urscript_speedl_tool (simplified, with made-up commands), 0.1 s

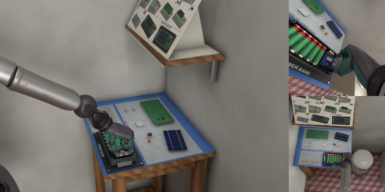R -70 723 943, 7 99 -12, 94 -3 33, 16, tips 15 25 124, 15 68 125, 6 45 62, -10 43 56, -22 41 50. Base. Camera 771, 0 47 89, 100 0 0

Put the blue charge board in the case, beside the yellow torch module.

speedl(in_tool([0.004, -0.001, 0.013, 0.00, 0.00, 0.00]), a=5)
rq_move(252)
set_thumb([0.000, 0.000, 0.000])
set_index([0.000, 0.000, 0.000])
set_middle([0.000, 0.000, 0.000])
set_ring([0.000, 0.000, 0.000])
set_little([0.000, 0.000, 0.000])
set_base([0.000, 0.000, 0.00])
